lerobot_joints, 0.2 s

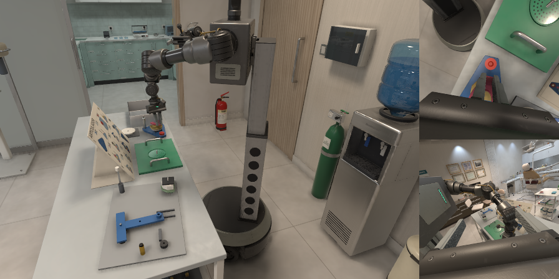R joints 33 60 -10 116 -54 47 -111, 433 -243 514, -2 100 -7, 100 2 -2, 110. L joints 77 -10 -121 59 -70 9 119, 482 36 84, -16 15 -98, 69 73 0, 15. Torso joints 895. Base. Camera -125 1345 749, 19 -85 -48, -98 -22 0
{"right_j1.pos": 33.2, "right_j2.pos": 59.7, "right_j3.pos": -10.1, "right_j4.pos": 115.5, "right_j5.pos": -54.1, "right_j6.pos": 47.3, "right_j7.pos": -111.2, "right_grip.pos": 100, "left_j1.pos": 77.0, "left_j2.pos": -9.8, "left_j3.pos": -120.9, "left_j4.pos": 59.3, "left_j5.pos": -70.0, "left_j6.pos": 9.2, "left_j7.pos": 118.7, "left_grip.pos": 14, "t1.pos": 895.1, "forward.pos": 0.0, "left.pos": 0.0, "turn_left.pos": 0.0}

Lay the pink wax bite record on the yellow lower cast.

{"right_j1.pos": 33.2, "right_j2.pos": 59.6, "right_j3.pos": -10.1, "right_j4.pos": 115.6, "right_j5.pos": -54.1, "right_j6.pos": 47.2, "right_j7.pos": -111.2, "right_grip.pos": 100, "left_j1.pos": 76.9, "left_j2.pos": -9.6, "left_j3.pos": -120.9, "left_j4.pos": 59.4, "left_j5.pos": -69.9, "left_j6.pos": 9.1, "left_j7.pos": 118.7, "left_grip.pos": 0, "t1.pos": 895.1, "forward.pos": 0.1, "left.pos": 0.0, "turn_left.pos": 0.0}
